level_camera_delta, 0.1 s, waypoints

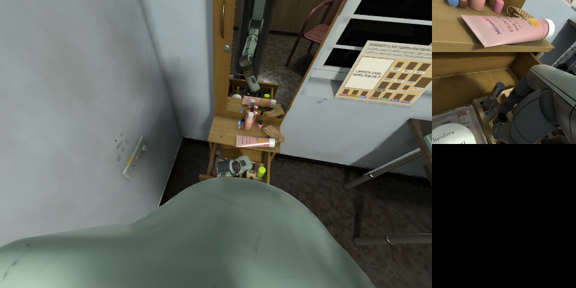R 134 950 410, -6 99 13, 89 0 45, 6, tips 20 38 148, 21 72 150, 8 54 76, -13 52 67. Base. Camera 1005, 0 86 51, 100 0 0

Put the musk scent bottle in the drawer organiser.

R500500500500500500503t500498500i500502500m500499501r500500500 B500500500
